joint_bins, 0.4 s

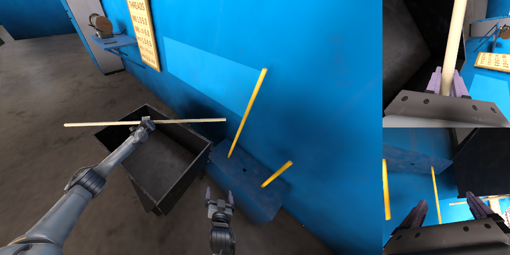R joints 14 23 -72 111 53 -46 11, 469 -13 269, 87 21 -45, -23 97 0, 94. L joints 38 40 -32 61 6 -56 -39, 699 598 312, 54 64 -54, 51 26 82, 26. Torso joints 161. Base. Head 24 47. Camera 233 32 954, 62 28 -73, 41 -91 0

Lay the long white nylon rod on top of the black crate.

128 128 128 128 127 128 129 255 131 120 118 106 136 143 130 0 128 128 128 128 128 128
